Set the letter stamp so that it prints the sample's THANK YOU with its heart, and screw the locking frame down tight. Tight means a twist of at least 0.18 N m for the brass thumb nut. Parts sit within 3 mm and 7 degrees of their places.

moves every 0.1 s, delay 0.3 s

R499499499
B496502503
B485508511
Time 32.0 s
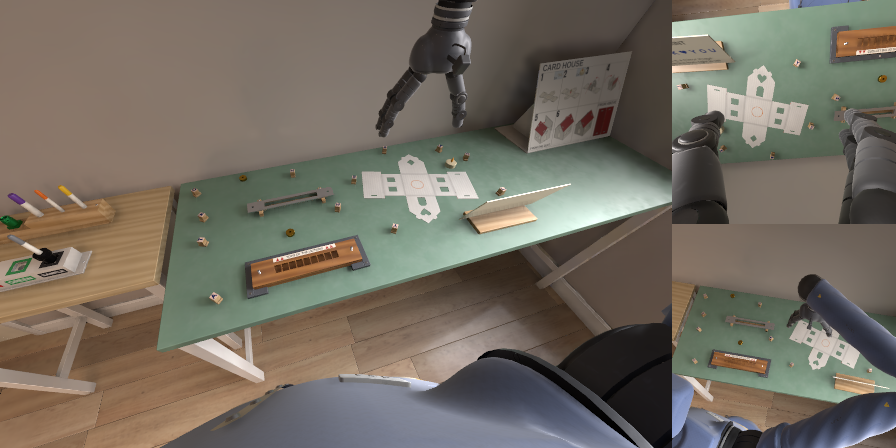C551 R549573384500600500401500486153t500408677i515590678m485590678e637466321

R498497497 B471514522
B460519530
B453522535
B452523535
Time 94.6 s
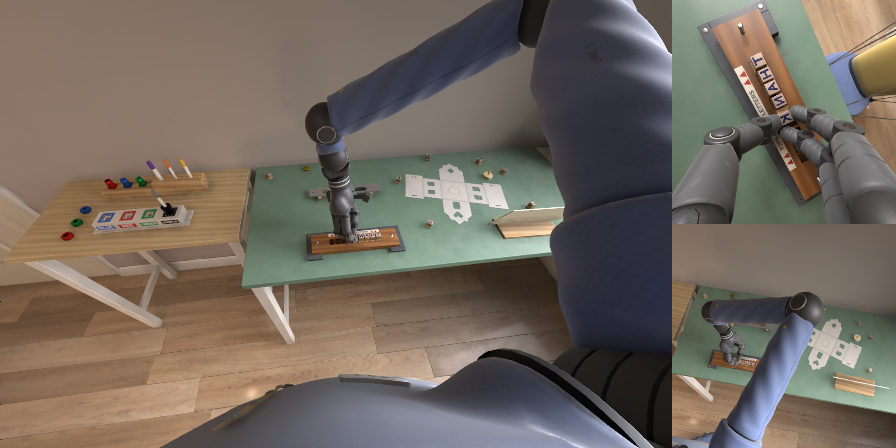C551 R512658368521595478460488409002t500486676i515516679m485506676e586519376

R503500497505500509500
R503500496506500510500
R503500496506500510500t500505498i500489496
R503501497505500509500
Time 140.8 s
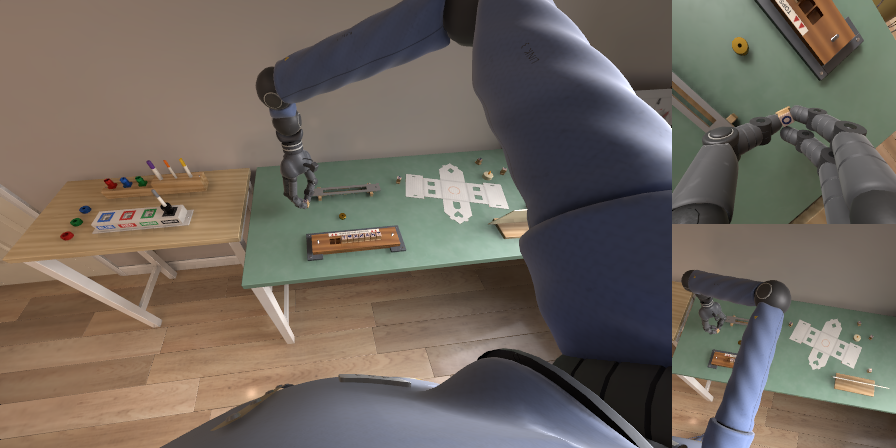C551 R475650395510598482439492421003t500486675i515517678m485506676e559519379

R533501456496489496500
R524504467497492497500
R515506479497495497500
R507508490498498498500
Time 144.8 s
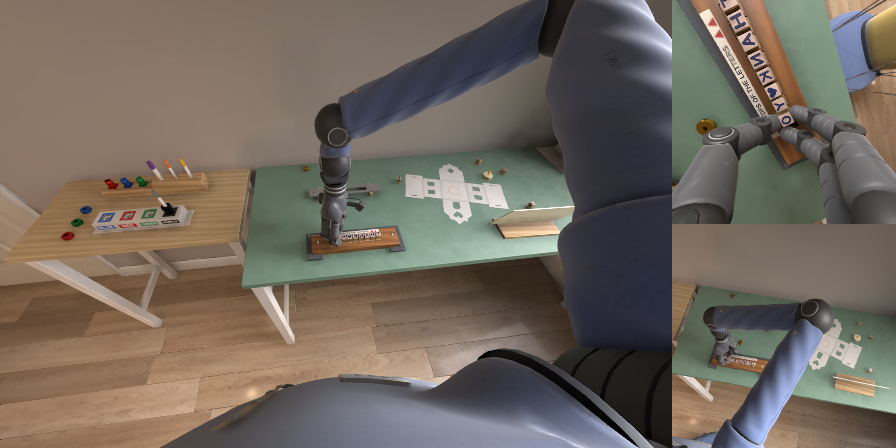C551 R500658366500599489463489408003t500486676i515516678m485506676e596522374

hold
hold
R499498499501500501500
R499496499
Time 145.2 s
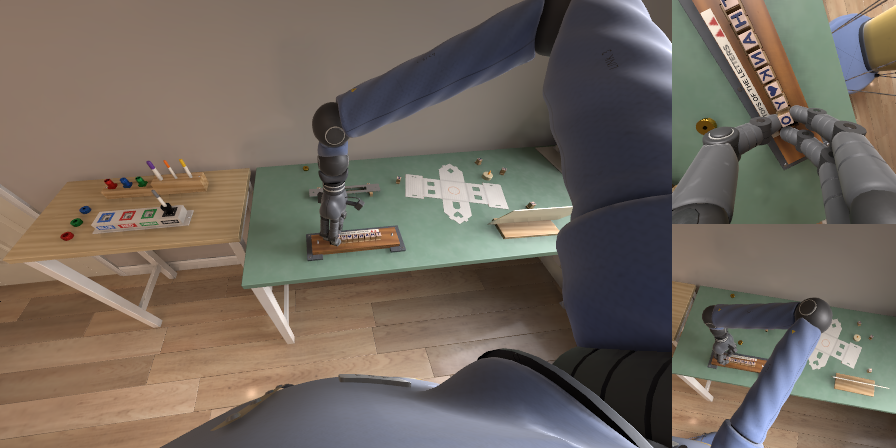C551 R499658366502599487462488408003t500486676i515516678m485506676e594522375

R499494499500500500500
R499494499
R499494499
R500494499
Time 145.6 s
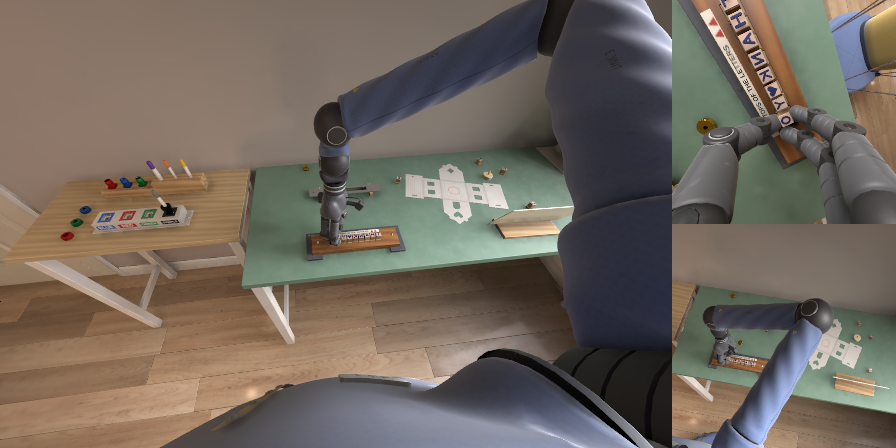C551 R499658366501599488462489408003t500486676i515516678m485506676e595522374

hold
hold
hold
hold
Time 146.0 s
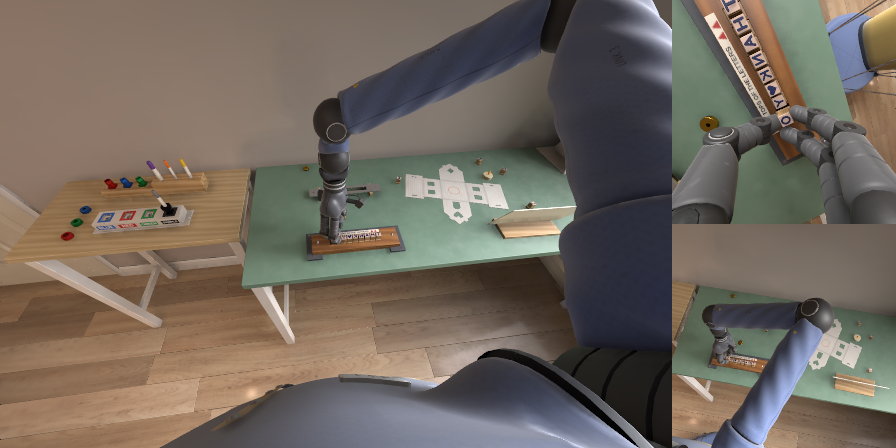C551 R499655366501599487462488408003t500486676i515516678m485506676e595521374

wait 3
Ri500490496
R499499499500500498500
R498499499499499495500
R497500499498499492500
R497500499498499491500
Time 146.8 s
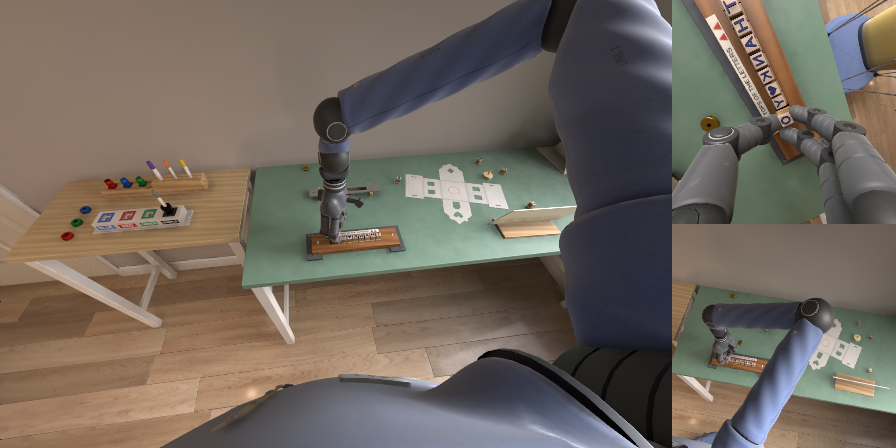C551 R500655366501599487462488408003t500486676i515516678m485506676e595520374

R497500499498499491500
R498500498498498492500
R498501498498499493500
R498502499
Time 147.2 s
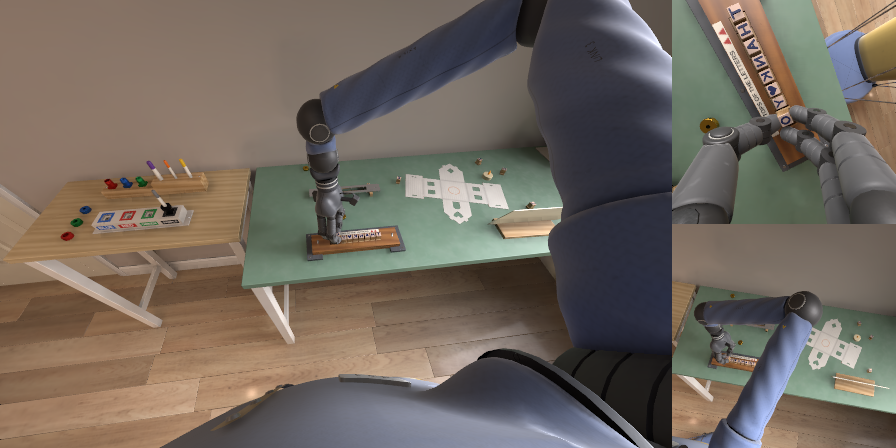C551 R499656366513598484463490408003t500486676i515516678m485506676e585519376

R499502499
R500502499
R499501499
R497500500
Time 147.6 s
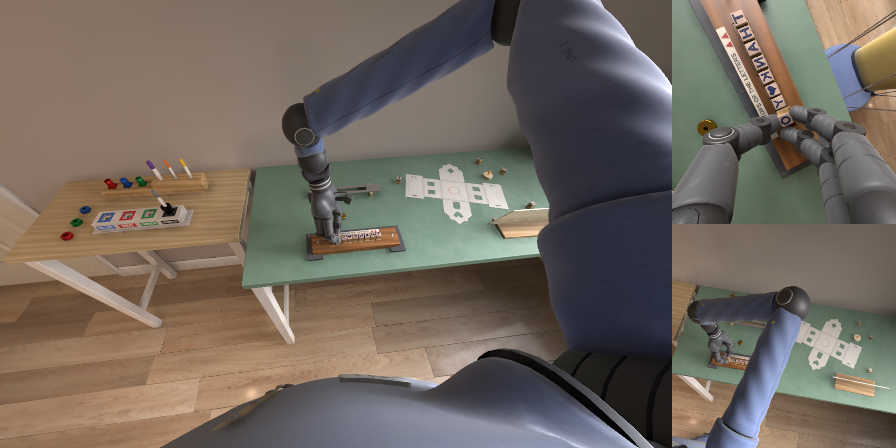C551 R499657366520596482463491408003t500486676i515516678m485506676e575519378

R497499501
R497499501
R498499500501499502500e503498499
R500499498503500505500
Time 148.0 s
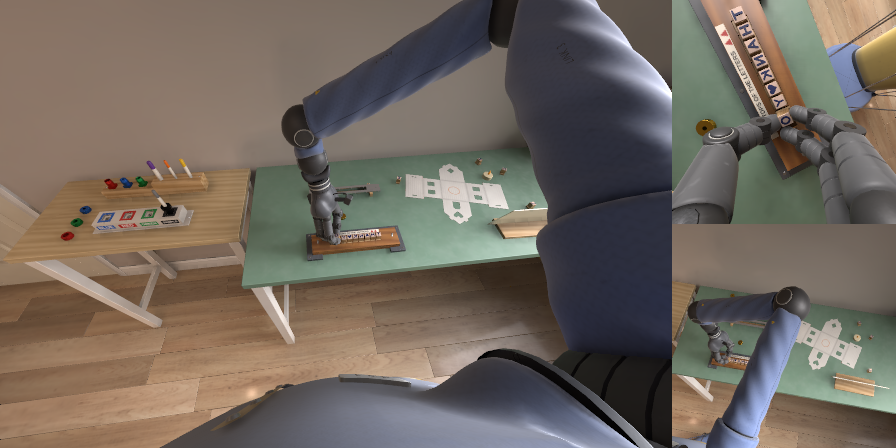C551 R498657366520596482463491408003t500486676i515516678m485506676e575520378

R502499497505500508500
R504500496506500509500
R504501496506500510500
R503501497505500509500
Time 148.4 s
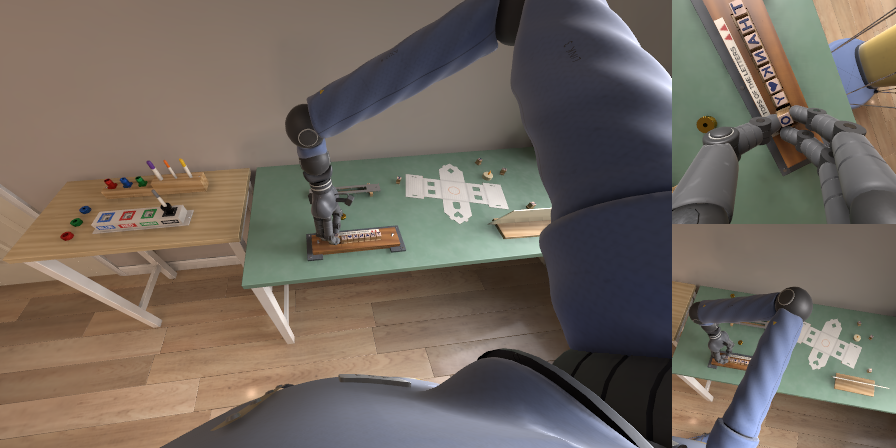C551 R498658366516598485463492407003t500486676i515516678m485506676e577519377

R502501497504500507500
R500501498503500505500
R498499499500500499500
R498499500499500498500
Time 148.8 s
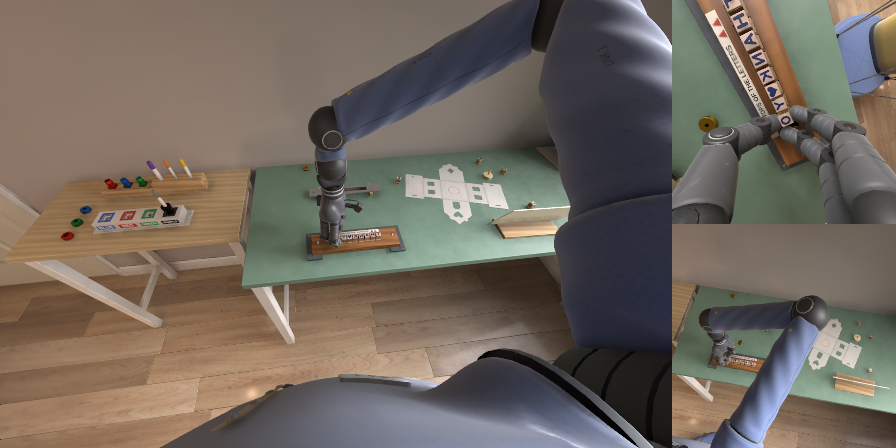C551 R499658366502600493465495407003t500486676i515516678m485506676e591521375

hold
hold
hold
hold
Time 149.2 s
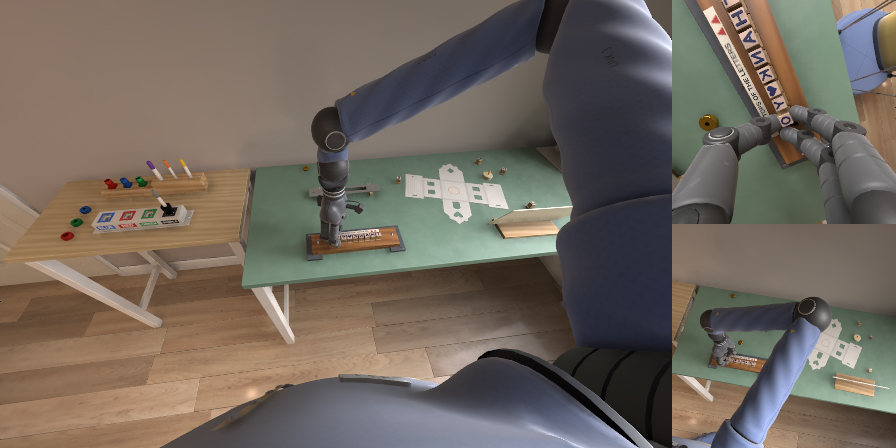C551 R500658366501600494465495407003t500486676i515516678m485506676e593521375

Rt500504499i500493498m500499500
R499499498500500501500t500501500i500498499
Rt500499500i500501500m500501500
Rt500498500i500502500m500503500
Rt500496500i500503500m500505500
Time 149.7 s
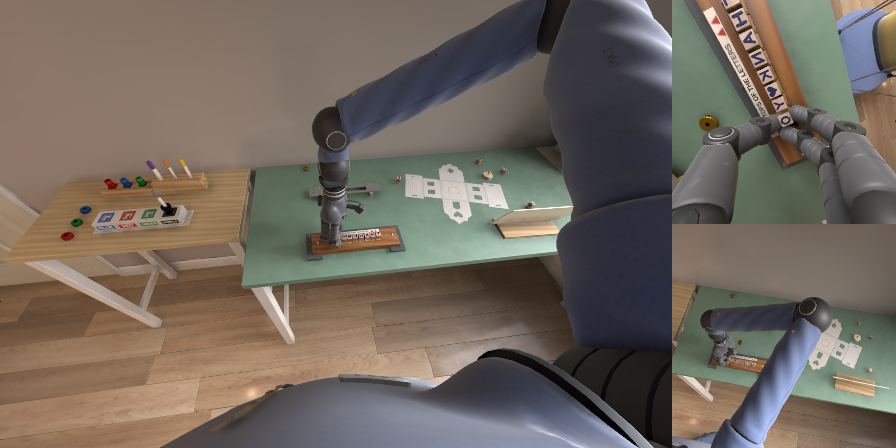C551 R500658366501600494465495407003t500486676i515516678m485506676e593521375

Rt500495500i500504500m500505500
Rt500491500i500507500m500513501
Rt500490501i500504500m500512502
Rt500491501i500501500m500510502
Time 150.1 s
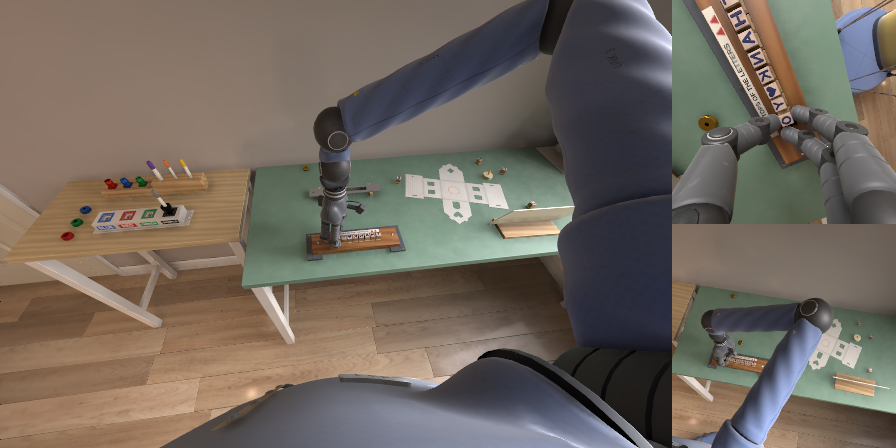C551 R499658365500600494465495407007t500484676i515519678m485508676e594521374

hold
hold
R499497500
R501494500m500501500
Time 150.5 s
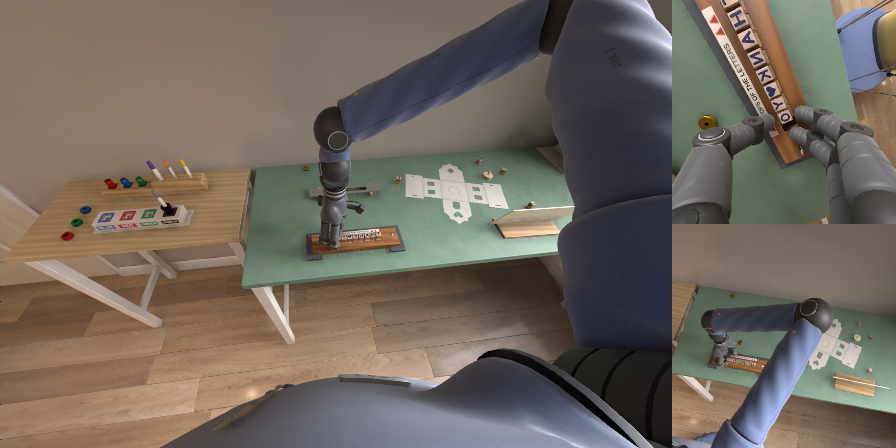C551 R499658365500600494465495407024t500476676i515524678m485520678e594521374

R507487503500499500500t500501500
R515481507500496500500t500503500
R530480514500492500500t500504500
R545483521500489500500e543486480
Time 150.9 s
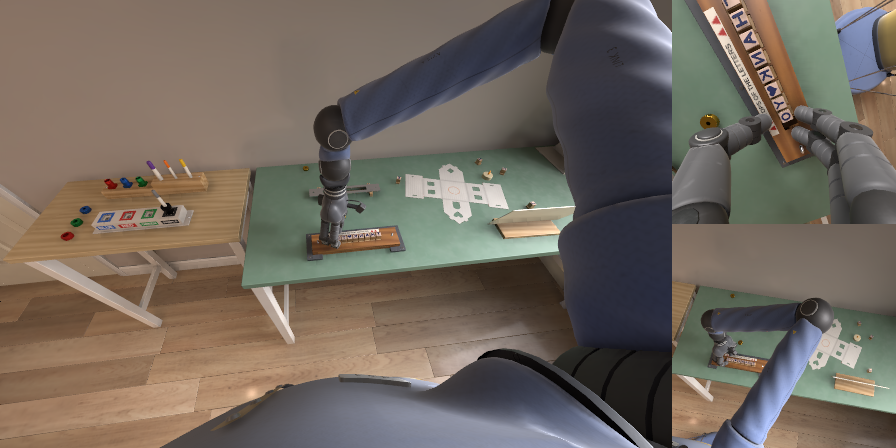C551 R500657366500600494465495407028t500472677i515523678m485522678e595521374

R555489527500487500500e547489477
R558495529500485500500e546496477
R559499529500485500500e543499477
R559499529501485499500e541500477
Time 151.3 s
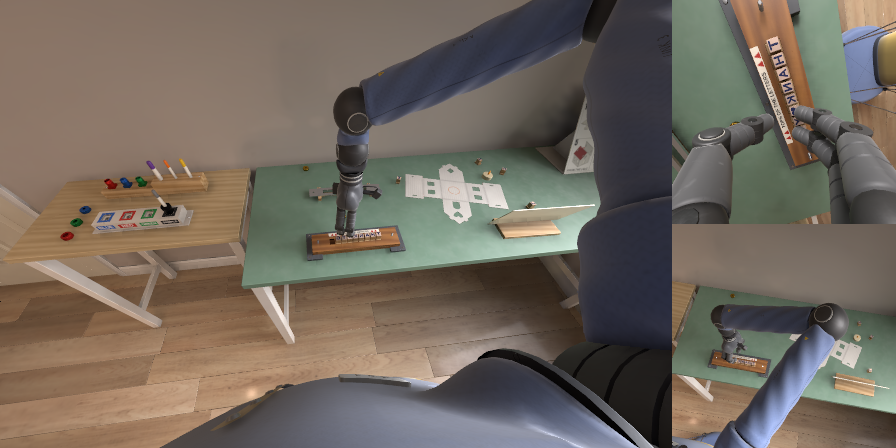C551 R513650372500600494475495403025t500476677i515523678m485522678e609515368

R558499529501485499500e541508477
R559499529501485499500e542519477
R560500529501485499500e538515477
R560500529501485499500e529506479
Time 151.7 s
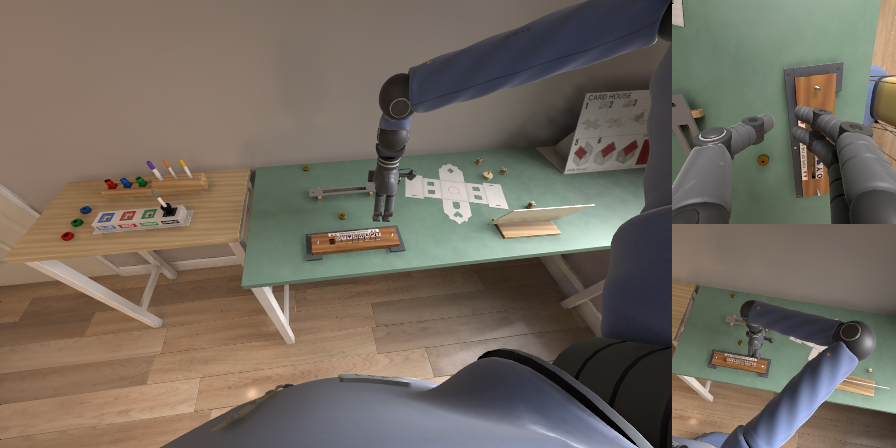C551 R539649386501600494498494400024t500476677i515523678m485522678e628513357

R559499529501485499500e523502481
R558498529501485500500e522502481
R558499529501485500500
R559499530501485499500e519515486
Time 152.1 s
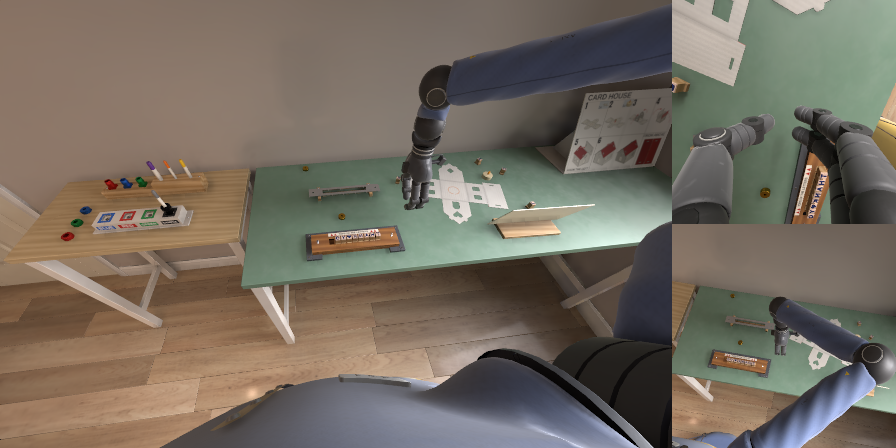C551 R566649399502600495521495402024t500476677i515523678m485522678e644518347

R559499530501485499500e516516489
R559500529501486499500e510508492
R559499530501485499500
R559498530501485499500e506513497
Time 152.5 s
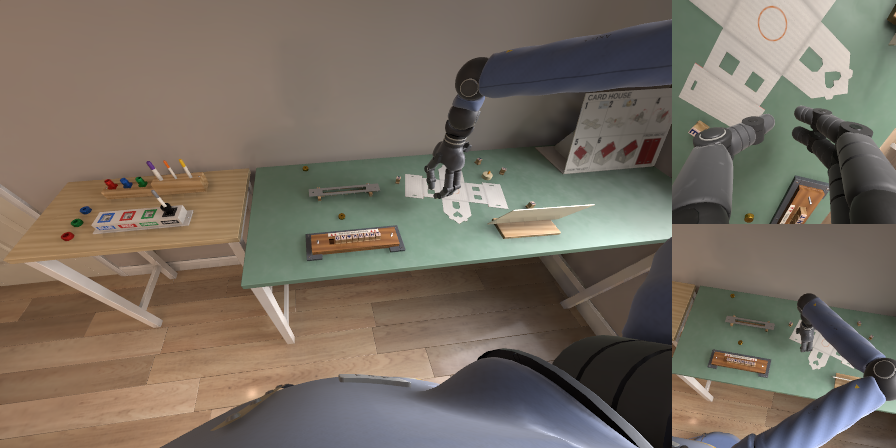C551 R592649413502600496543495410024t500476677i515523678m485522678e654520339

R559498530501485499500e504516500
R560500529501485499500e498510505
R559499531501485499500e494509508
R558500531501485499500e490515514
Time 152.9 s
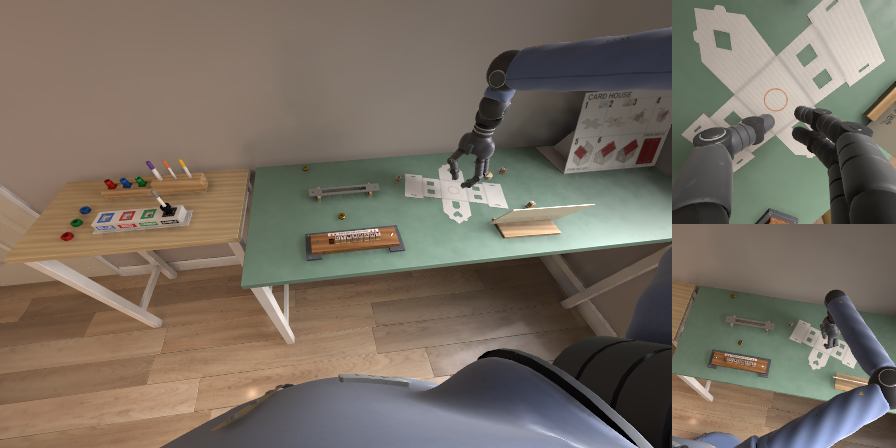C551 R619649426503600497562496422024t500476677i515523678m485522678e658524335

R558504530501485499500
R557507529502486499500
R552509527502487499500e478524525
R543509522501489499500e476528526
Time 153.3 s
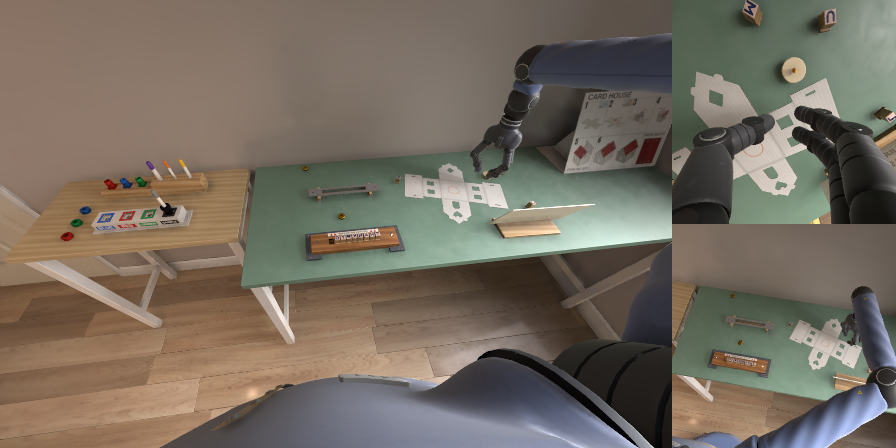C551 R646650439503600497578496438024t500476677i515523678m485522678e656529338

R526506514501492499500
R511502507
R502500502
R500499500
